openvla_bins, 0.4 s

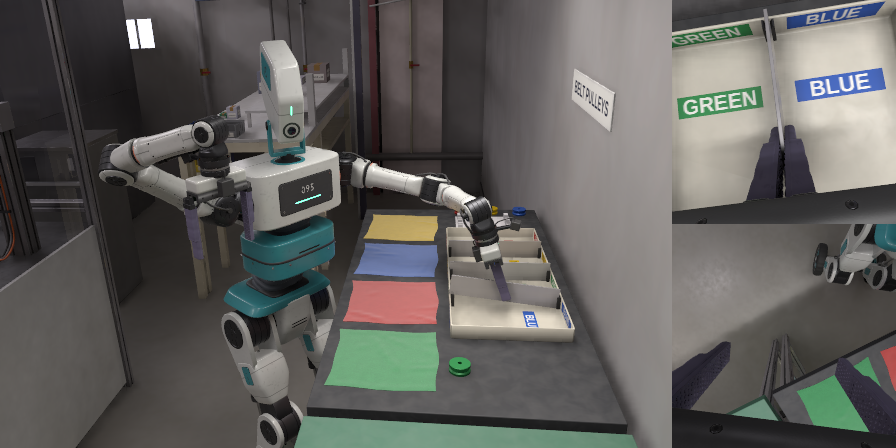R -253 45 1395, 5 93 36, 72 -28 64, 128. L 463 194 1679, 36 89 28, -15 36 -92, 4. Base. Camera 844, -5 -93 -36

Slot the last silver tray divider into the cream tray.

128 128 128 128 128 128 255 128 122 125 128 128 128 0 128 128 128
